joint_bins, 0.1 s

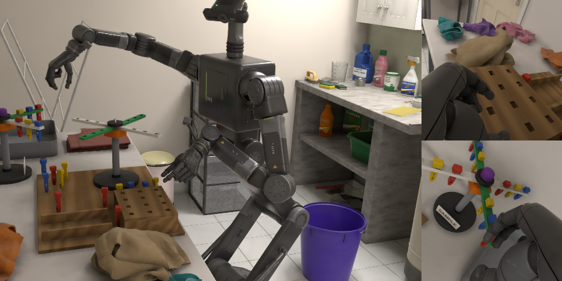R joints 124 69 -111 88 90 -65 19, 527 -438 1125, 0 1 -100, 100 0 0, 31, tips 15 24 124, 23 69 125, 6 69 125, -10 40 66, -21 39 60. L joints 0 25 -50 139 -50 -98 124, 358 158 925, 78 -21 -60, -34 -93 -11, 31, tips 15 -15 124, 15 -78 126, 6 -44 75, -10 -40 67, -22 -39 59. Torso joints 318. Base. Camera 1043 1523 1542, -51 -81 -30, -85 52 4

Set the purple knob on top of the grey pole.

128 128 128 128 128 128 128 81 128 128 128 128 128 128 128 128 128 128 128 128 128 128 128 119 132 131 122 126 136 148 82 128 128 128 128 128 128 128 128 128 128 128 128 128 128 128 128 128 128 128
